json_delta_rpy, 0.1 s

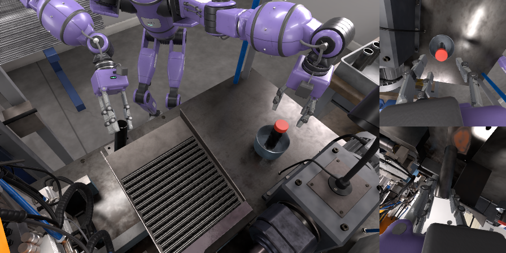R 754 81 180, 75 39 -53, -60 73 -32, 37. L 639 583 222, 0 0 -100, -34 -94 0, 70. Camera 1138 335 775, -57 -6 -82, -15 99 3

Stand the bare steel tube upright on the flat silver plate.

{"right": {"position": {"x": 1.9, "y": -1.6, "z": 0.7}, "rotation": {"roll": 2.2, "pitch": 2.8, "yaw": -1.5}, "grip": 0.22}, "left": {"position": {"x": 0.1, "y": -0.1, "z": 0.0}}}
